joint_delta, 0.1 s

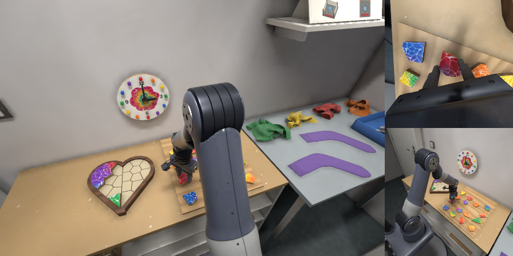R joints 0 38 97 0 45 -125, 475 1 49, -1 0 -100, 81 58 -1, 48. Torso joints 472. Base. Camera 22 125 710, 73 -26 -63, -34 -94 0

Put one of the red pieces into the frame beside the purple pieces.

R499486497500518501490 B500500500
